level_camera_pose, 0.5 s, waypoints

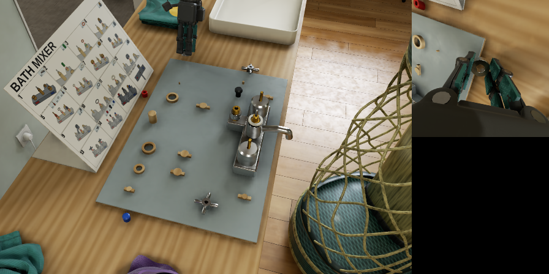R -62 746 991, -10 93 -36, 23 37 90, 31. Camera 797, 0 78 63, 100 0 0
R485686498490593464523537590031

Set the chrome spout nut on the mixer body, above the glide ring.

R506668457497598480502520598000
